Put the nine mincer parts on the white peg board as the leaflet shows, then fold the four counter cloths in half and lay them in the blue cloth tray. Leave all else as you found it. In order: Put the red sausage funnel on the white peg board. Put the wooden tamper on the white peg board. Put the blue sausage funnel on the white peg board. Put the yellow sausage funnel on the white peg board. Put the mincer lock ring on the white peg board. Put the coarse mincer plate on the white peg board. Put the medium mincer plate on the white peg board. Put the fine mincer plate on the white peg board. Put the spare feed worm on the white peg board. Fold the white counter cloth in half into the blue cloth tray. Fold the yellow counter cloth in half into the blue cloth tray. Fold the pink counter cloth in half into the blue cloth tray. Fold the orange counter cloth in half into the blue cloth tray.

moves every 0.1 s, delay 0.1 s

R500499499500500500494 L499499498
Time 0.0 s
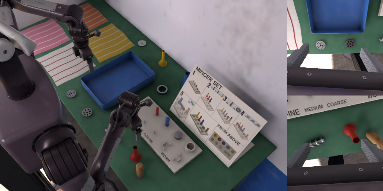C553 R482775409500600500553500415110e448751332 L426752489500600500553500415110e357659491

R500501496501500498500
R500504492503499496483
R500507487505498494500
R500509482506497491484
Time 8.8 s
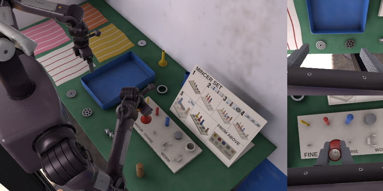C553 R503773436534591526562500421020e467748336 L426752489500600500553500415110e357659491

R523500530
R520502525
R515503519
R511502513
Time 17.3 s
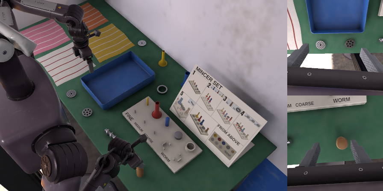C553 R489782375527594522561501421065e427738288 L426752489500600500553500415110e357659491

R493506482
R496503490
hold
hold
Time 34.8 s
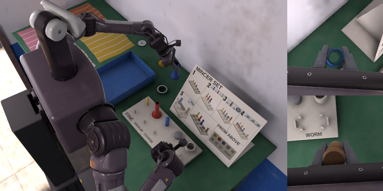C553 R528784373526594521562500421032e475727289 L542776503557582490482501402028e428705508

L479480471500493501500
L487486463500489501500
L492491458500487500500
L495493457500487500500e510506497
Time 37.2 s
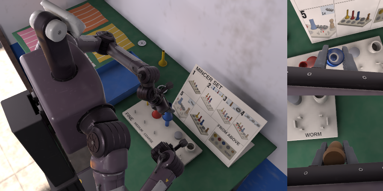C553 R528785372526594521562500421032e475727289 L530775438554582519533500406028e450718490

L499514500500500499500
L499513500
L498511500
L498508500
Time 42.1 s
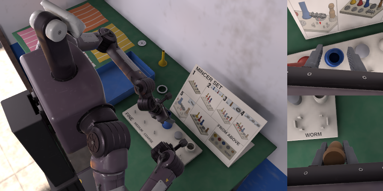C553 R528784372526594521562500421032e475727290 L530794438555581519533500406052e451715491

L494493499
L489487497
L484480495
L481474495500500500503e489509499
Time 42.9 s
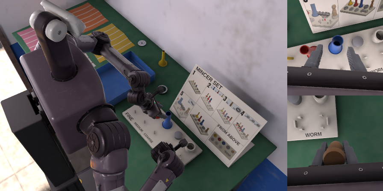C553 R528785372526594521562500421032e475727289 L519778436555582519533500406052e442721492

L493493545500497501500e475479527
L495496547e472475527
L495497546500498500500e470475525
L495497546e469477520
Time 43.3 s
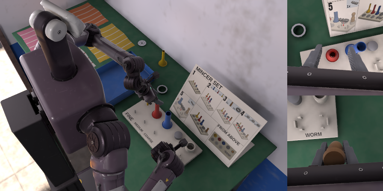C553 R528785373526594521562500421032e475727290 L515774454553582521536500407055e431714503

L496497546500498500497e471478516
L496497545500498500500
L496497545500498500500
L495498546500498500500
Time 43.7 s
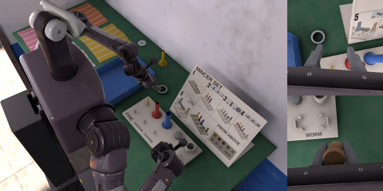C553 R528784373526594521562500421032e475727289 L513773475553582522538500408052e418704510

L495498546500498499500
L496497546500498499500
L496497545500498500500
L496498545500498500497
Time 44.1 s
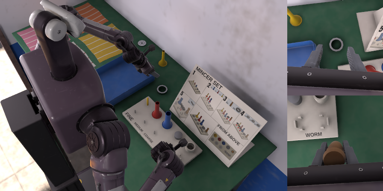C553 R528784373526594521562500421032e475727289 L511772496552582524541500409052e407698512

L497499545500498500497e492489502
L499501545501498500500
L504505544501499500497
L507510542500499500500
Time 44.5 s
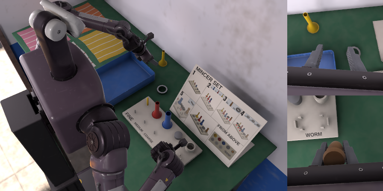C553 R528784373527594521562500421032e475727290 L511772516551582526544500410049e402694513

L511514540
L513516538
L513514534
L511512529
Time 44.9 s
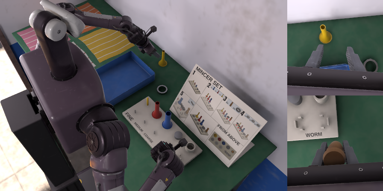C553 R528784373527594521562500421032e475727289 L515778535551582526544500410049e408697513

L508509522
L505506515
L502502508
hold
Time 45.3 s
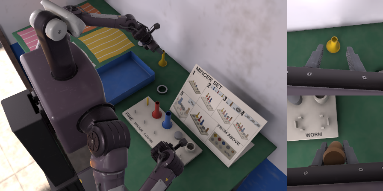C553 R528784373526594521562500421032e475727289 L519783546551582526545500410049e414700512

hold
hold
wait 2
L500500498
L500500497
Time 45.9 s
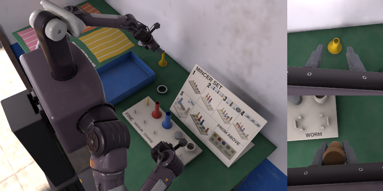C553 R528784373527594521562500421032e475727289 L519783546551582526545500411049e414700512

L500499498
hold
hold
L501502500
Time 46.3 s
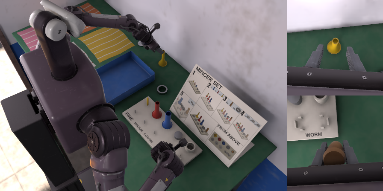C553 R528784373527594521562500421032e475727289 L520783546551582526545500411049e415700512

L504506501
L506511502
L508514504500500500496
L510517505
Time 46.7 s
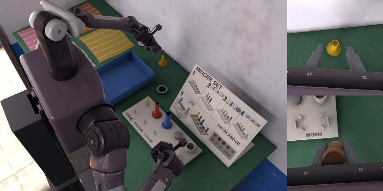C553 R528784373527594521562500421032e475727289 L522787547551582526545500410049e418702511

L511518505500500500495e524506494
L510517504e522506493
L509513504
L506511502
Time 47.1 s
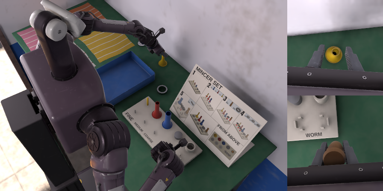C553 R528784373527594521562500421032e475727289 L527795550551582525544500410044e426705508

L504507502
L501504500
L499501499500500500497
L499499499500500500497
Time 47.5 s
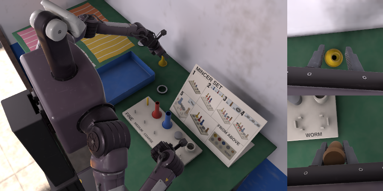C553 R528784373527594521562500421032e475727289 L529799551551582526545500410044e431707506

hold
L499498499500500500497
L499499499500500500497
hold
hold
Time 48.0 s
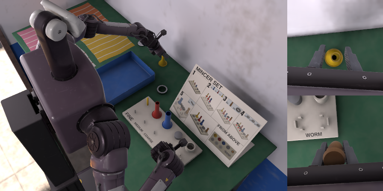C553 R528784373526594521562500421032e475727289 L529799551551582525544500410041e431707506

hold
L499499499500500500495
hold
L499498499500500499495
hold
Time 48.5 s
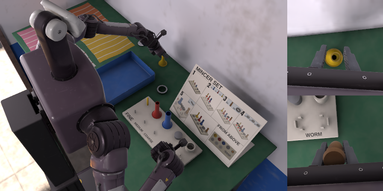C553 R528784373527594521562500421032e475727289 L529799551551582525544500410031e431707506

L499499499500500500495
hold
L500499499500500500495
hold
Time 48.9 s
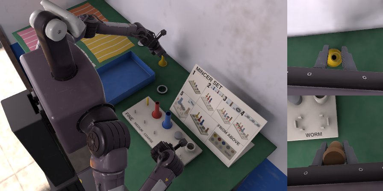C553 R528784373527594521562500421032e475727289 L529799551551582525545500410021e431707506

L499499500500500500495
hold
L499499499500500500495
hold
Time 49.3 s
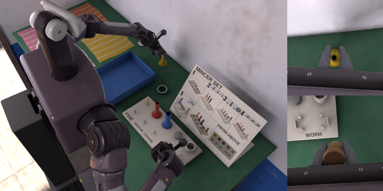C553 R528784373527594521562500421032e475727289 L529799551551582525544500410015e431707506

L499499499501500500495
hold
L499499499500500500500
hold
hold
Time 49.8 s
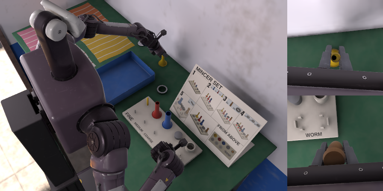C553 R528784373526594521562500421032e475727289 L529799551551582526545500410015e431707506

L498491499
L497482498
L497473498
L496468497
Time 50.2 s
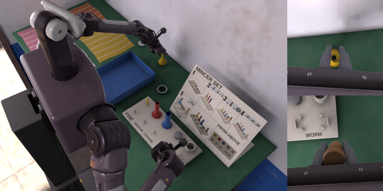C553 R528784373526594521562500421032e475727289 L528794550551582526545500410015e429706508

L495462493
L493461486
L490468475e481486507
L488478465e482489505
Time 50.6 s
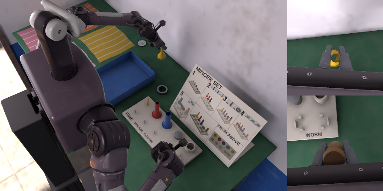C553 R528784373526594521562500421032e475727289 L526778546551582526545500411015e421700511

L488488459
L488495456
L488497456
L488496457
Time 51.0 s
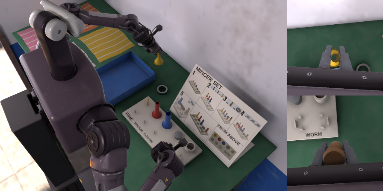C553 R528784373526594521562500421032e475727289 L521773527551582526545500410015e412697513

L487496457
L488496456
L488496456
L487496457e502501500
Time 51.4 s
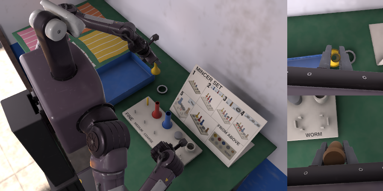C553 R528784373526594521562500421032e475727289 L516772508551582526545500410015e408697512

L487497457
L488497456
L488499457
L487501458
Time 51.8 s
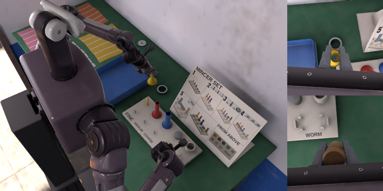C553 R528784373527594521562500421032e475727290 L511770489551582526545500410015e410699512

L488505462
L490507467
L491507475
L493506482e507506497
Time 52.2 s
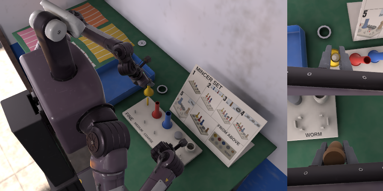C553 R528784373526594521562500421032e475727290 L506773473551582526544500410015e414704510

L496504491e505501499
hold
hold
hold
hold
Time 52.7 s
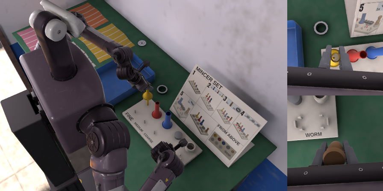C553 R528784373526594521562500421032e475727290 L505774470551582526544500410015e416706509

hold
L498499500
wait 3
L499503500
L499507500
L499510500
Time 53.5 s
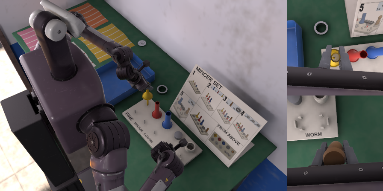C553 R528784373526594521562500421032e475727290 L505775470551582526544500410015e416706509

L499512500
L499513499
L499513499
L500511499
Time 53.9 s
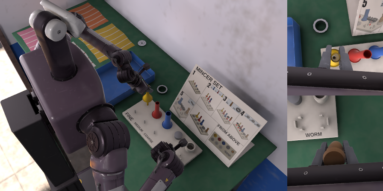C553 R528784373526594521562500421032e475727290 L505780470551582526545500410015e415706509

L499508499
hold
L499500500
hold
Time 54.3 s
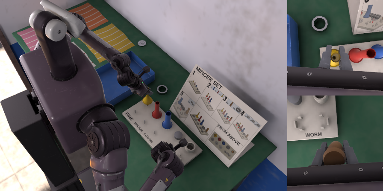C553 R528784373526594521562500421032e475727290 L505784470551582526544500410015e415707509

hold
L499500500
L499501500
L499502499
L499503499
L499504500
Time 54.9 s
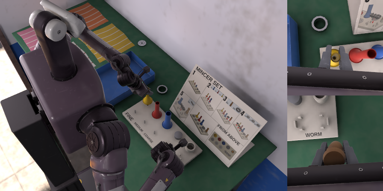C553 R528784373526594521562500421032e475727290 L505785470551582526545500410015e415707509

L499505500
L499505499
L499505499
L499505500
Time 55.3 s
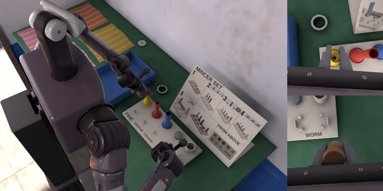C553 R528784373526594521562500421032e475727290 L505787470551582526544500410015e415707509

L499505500
L499505499
L499505499
L499505500
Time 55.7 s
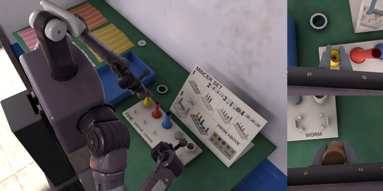C553 R528784373526594521562500421032e475727290 L505789470551582526544500410015e415708508

L499505500
L499505500e504499500
L499505499e504499501
L499504500
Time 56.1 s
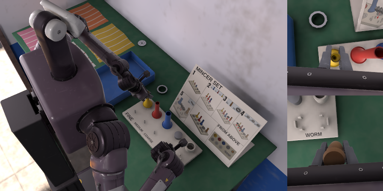C553 R528784373527594521562500421032e475727290 L505792470551582526544500410015e416708508

L499504500
L499503500
L499499500
hold
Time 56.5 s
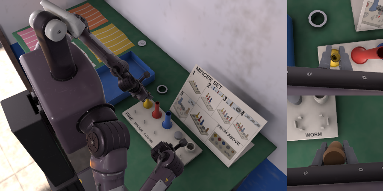C553 R528784373527594521562500421032e475727290 L505794470551582526545500411015e417708508

hold
L499500499
hold
hold
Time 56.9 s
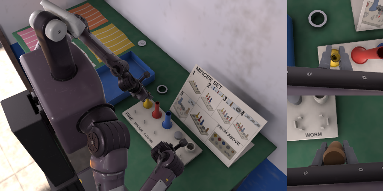C553 R528784373526594521562500421032e475727290 L505794470551582526545500410015e417708508

L499499500500500500527
L498499500
hold
L499500499
hold
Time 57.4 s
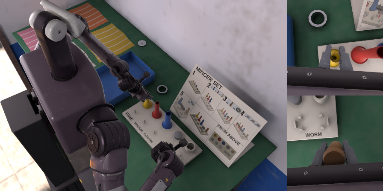C553 R528784373526594521562500421032e475727290 L505793470551582526545500410023e417708508

hold
hold
hold
L495493498
L490485496
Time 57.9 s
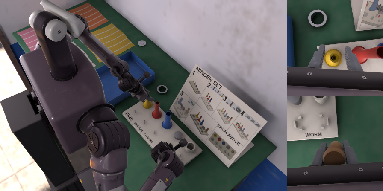C553 R528784373526594521562500421032e475727290 L505794470551582526545500411042e417708508

L486478494
L484474493500500500505
L484471495500501501500
L489470499500504502511e494494502
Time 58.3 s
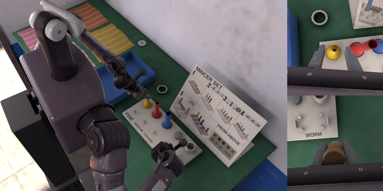C553 R528784373526594521562500421032e475727290 L500785467551582525544500410042e412706509

L498480506500508506500
L506491512499511510512
L511498516499513511500
L514500519499514511506
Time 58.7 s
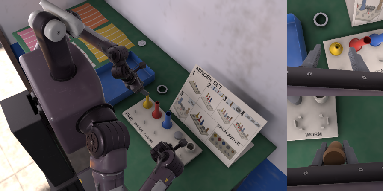C553 R528784373527594521562500421032e475727290 L499776469547586519534503406060e412704510

L516501519499514511500
L516500519499513511506
L516500519499513511500
L516501520499514511507
